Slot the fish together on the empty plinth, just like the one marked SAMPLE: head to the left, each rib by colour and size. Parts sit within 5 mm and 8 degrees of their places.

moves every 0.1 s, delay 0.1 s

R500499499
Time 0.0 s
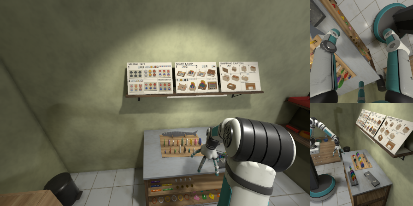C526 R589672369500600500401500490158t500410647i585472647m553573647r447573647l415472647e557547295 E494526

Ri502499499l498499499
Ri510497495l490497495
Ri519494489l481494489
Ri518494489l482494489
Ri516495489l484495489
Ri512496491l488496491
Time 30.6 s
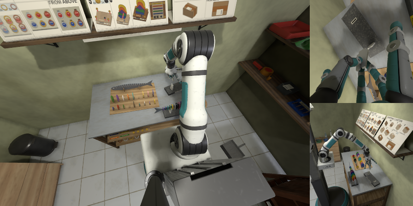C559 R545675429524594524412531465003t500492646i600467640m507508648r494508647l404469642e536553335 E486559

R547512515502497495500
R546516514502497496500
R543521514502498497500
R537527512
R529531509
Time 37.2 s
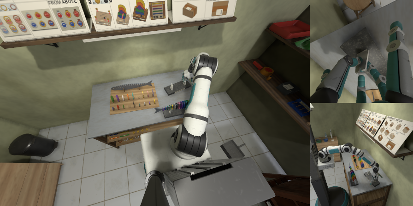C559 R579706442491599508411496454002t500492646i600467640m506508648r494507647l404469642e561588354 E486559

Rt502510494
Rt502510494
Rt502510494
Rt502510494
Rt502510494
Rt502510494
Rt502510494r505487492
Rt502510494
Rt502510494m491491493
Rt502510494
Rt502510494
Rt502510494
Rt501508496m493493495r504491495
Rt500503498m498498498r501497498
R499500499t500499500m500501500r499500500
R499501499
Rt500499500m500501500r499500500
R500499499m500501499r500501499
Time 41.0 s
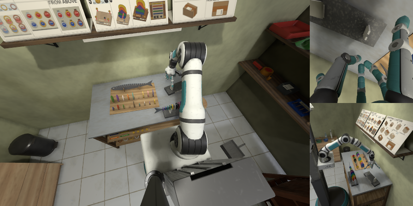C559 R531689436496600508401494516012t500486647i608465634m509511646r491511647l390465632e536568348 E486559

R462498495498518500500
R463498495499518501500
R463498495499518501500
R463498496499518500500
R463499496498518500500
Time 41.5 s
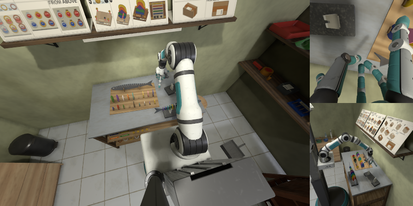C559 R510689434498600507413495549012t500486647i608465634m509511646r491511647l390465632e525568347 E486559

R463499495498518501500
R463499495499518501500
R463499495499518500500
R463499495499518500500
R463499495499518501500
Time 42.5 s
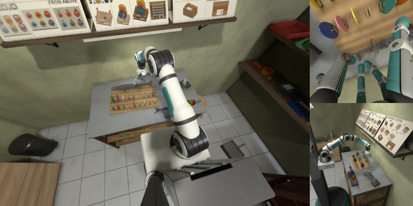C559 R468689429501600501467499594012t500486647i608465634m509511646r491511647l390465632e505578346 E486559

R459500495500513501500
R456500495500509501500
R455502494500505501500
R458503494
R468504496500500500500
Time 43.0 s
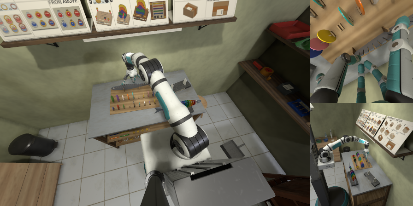C559 R444690427500600500482500598012t500486647i608465634m509511646r491511647l390465632e494590345 E486559

R480505497
R491503498
R498500499500500501500
hold
hold
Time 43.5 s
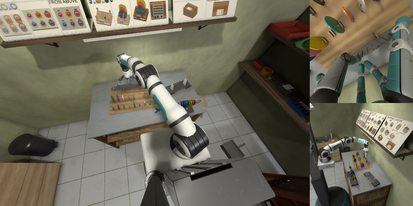C559 R438692426501600500482500598012t500486647i608465634m509511646r491511647l390465632e491595345 E486559

hold
hold
R502498499
hold
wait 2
R502508500
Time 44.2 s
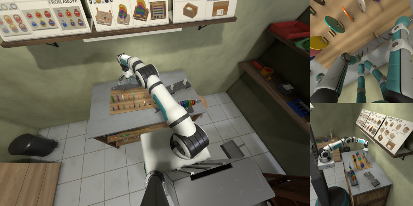C559 R438692426500600500482500598012t500486647i608465634m509511646r491511647l390465632e491595345 E486559

R503517500
R502519500
R502516499
R502511498
R501507499
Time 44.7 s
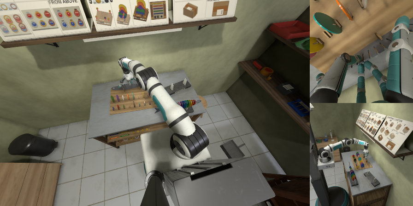C559 R438701426500600500482500598012t500486647i608465634m509511646r491511647l390465632e491601346 E486559

hold
R501500499
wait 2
Rt500502500i505498495m499500500r502498499l497499497
R502500499t500505500m497497500r504496499
Rr503496500
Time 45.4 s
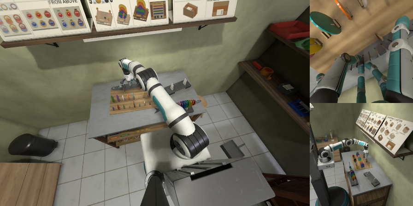C559 R438702426500600500482500598010t500487647i608465633m508511646r492510647l390465632e491602347 E486559

R501500499t500505500m497496500r503496500
R501499499t500500499m497496500r501500500
R501498499t500500499m496496499r500500499
R501495499t500503498m498498498r503497498
R501492499t500508497i502499498m496496496r505494496l498499498
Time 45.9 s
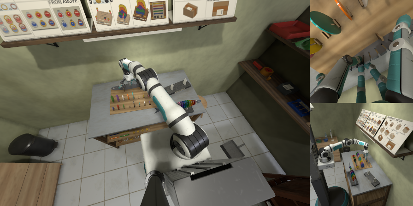C559 R438702426500600500482500598005t500489647i609464632m506508648r493509647l390465632e491602347 E486559

R502486499t500512494i499501501m494493494r508491494l502500501
R502480499t500512494i495502504m493492494r508490494l505501504
R501475499i494502505l506502505
R501473499i495501504l504501503
R501475499i498501502r507491493l502501502
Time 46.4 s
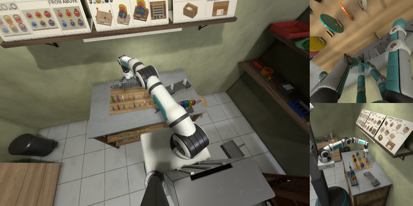C559 R438693426500600500482500598002t500491647i602467638m506508647r494507647l397467638e491595345 E486559

R501481499t500511493i498501501l502501501
R502490499
Ri498500501l501500501
Ri496501502r506490493
Ri495501503
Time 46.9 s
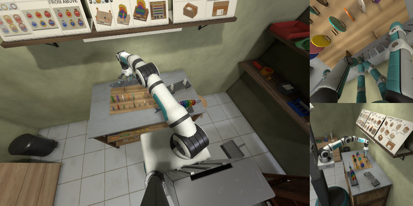C559 R438687426500600500482500598002t500491647i599468640m506508647r494508647l403469642e492592345 E486559

R502497498
R509489499i496501502
R519482500
R532481501500499500500
R544484501500498500500i497501501
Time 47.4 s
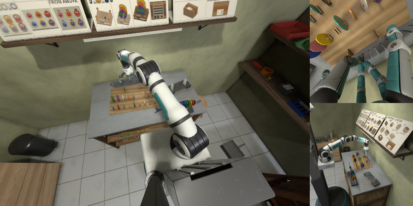C559 R444682427500600500481500598002t500491647i593470644m506508647r494507647l402468641e496584344 E486559

R550487501500497500500
R552490501500496500500i497501501
R553492501500495500500
R553493502500495499500
R553494502500496499500
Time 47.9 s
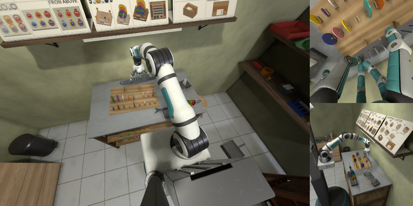C559 R471677428500600501474499597002t500491647i589471645m506508647r494507647l402468641e510569343 E486559

R553495502500496500500
R554496501500496500500
R554497501500496499500
R553497502500496499500
R553497502500496499500
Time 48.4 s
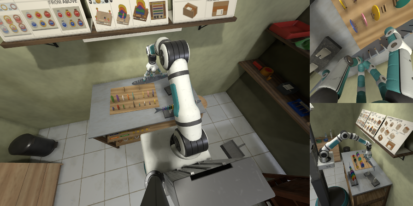C559 R500675429500600501467500594002t500491647i589471645m506508647r494507647l402468641e523562342 E486559

R554498502500496500500
R554499501500496500500
R553498501500496499500
R552498501500496499500t500510494m493492494r506490493
R553499501500496500500
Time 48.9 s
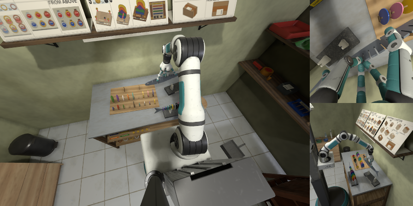C559 R529675431501600501459500591002t500491647i589471645m506508647r494507647l402468641e535561342 E486559

R553499501500497500500
R551498502
R546498502
R537499501
R527500500
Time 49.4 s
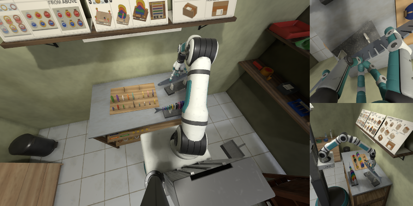C559 R556675432500600501456500590002t500491647i589471645m506508646r494507647l402468641e547562343 E486559

R515502500
R504504499501499499500
R500504499
R499502499
hold
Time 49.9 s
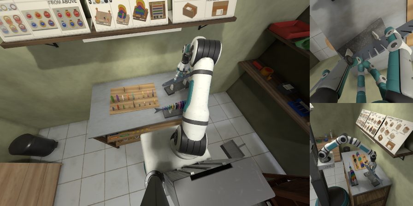C559 R562677432501600501455499589002t500491647i589471645m506508646r494507647l402468641e548564344 E486559

hold
hold
R500499499
hold
hold
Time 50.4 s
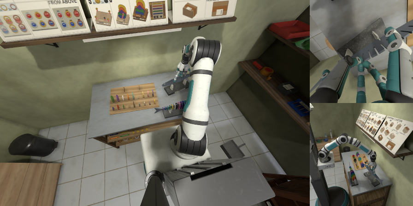C559 R562678432501600501455499589002t500491647i589471645m506508646r494507647l402468641e548564344 E486559

hold
hold
hold
R500499498
hold
hold
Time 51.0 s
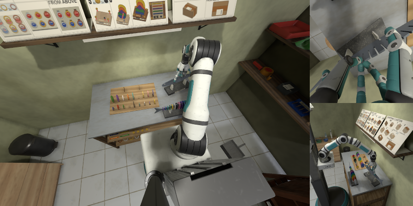C559 R562678432501600501455499589002t500491647i589471645m506508646r494507647l402468641e548564344 E486559

hold
hold
Rm494491493r505489493
hold
hold
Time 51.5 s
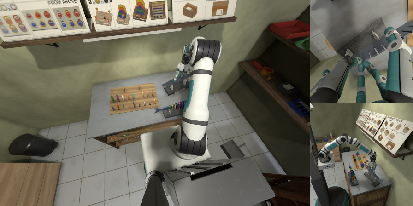C559 R562678432501600501455499589002t500491647i589471645m506507646r494507647l402468641e548564344 E486559

R500501500499499501500
R500503501499499502500
R500505501499499501500
R500505500
R500505499
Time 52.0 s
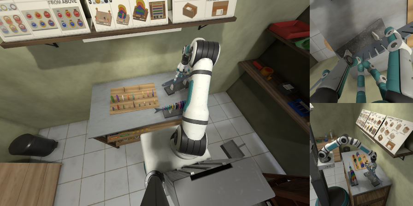C559 R561680433500600500454500589002t500491647i589471645m506507646r494507647l402468641e549566346 E486559

R500504499
hold
Rt500510494m494493495
hold
hold
R500501498
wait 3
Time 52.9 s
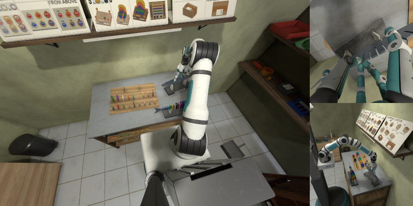C559 R561681433500600500454500589002t500491647i589471645m506507646r494506647l402468641e549567346 E486559

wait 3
R500497499
R500493499
R500490499
R500489499
R500492499
hold
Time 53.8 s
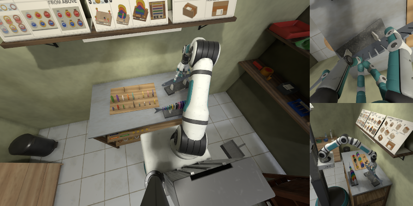C559 R561678433500600500454500589002t500491647i589471645m506507646r494506647l402468641e549565345 E486559

hold
hold
hold
R500500499500500499500
R500502499499499498500
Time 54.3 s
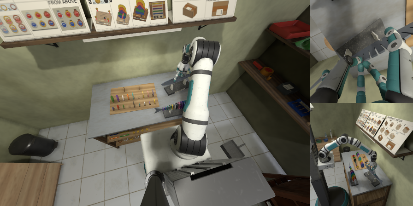C559 R561678433500600500454500589002t500491647i589471645m506507646r494506647l402468641e548565345 E486559

R499502499498498498500m495492495
R499502499498498497500
R500504499
R500505499
R500505499
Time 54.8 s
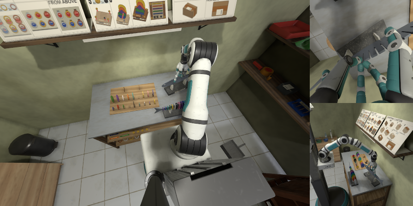C559 R561680433504600497452504588002t500491647i589471645m506507646r494506647l402468641e548567347 E486559

R500504499
hold
hold
hold
R500499499
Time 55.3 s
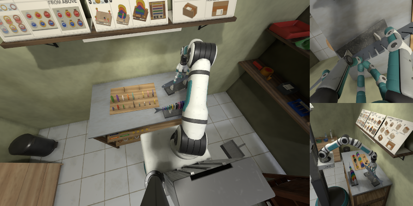C559 R561682433504600497452504588002t500491647i589471645m506507646r494506647l402468641e548568347 E486559

hold
hold
hold
R500501499500500501500
R500503499499501502500
R501504499
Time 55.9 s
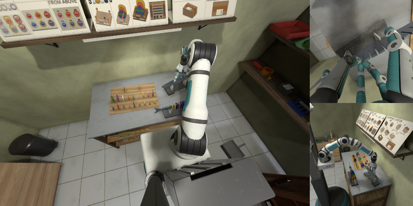C559 R561683433502600497452504588002t500491647i589471645m506507646r494506647l402468641e548569348 E486559

R500505499
R500506499
R500506499
R500505499
R500505499
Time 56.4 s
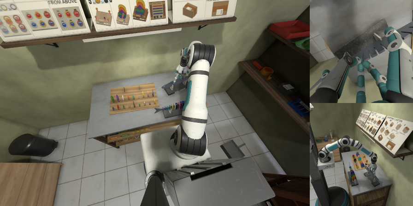C559 R561687433502600496453504588002t500491647i589471645m506507646r494506647l402468641e548571349 E486559

R500504499
R500502499
R500500499
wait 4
R500501499t499505498m498496498r503495497l499500500
Rt500500501m500499500r500499500
Rt500499500m500501500r500501500
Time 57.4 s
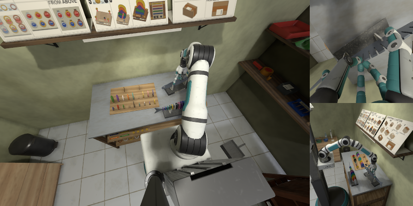C559 R561688433502600496453504588003t500490647i589471645m506507646r494506647l402468641e548572350 E486559

Rm500501500r499501500
Rt500500499m500501500l501500501
R500498498t500499499m501501499r499501499l500500501
R500494498t500496499m502502499r498503499l501500501
R500490499
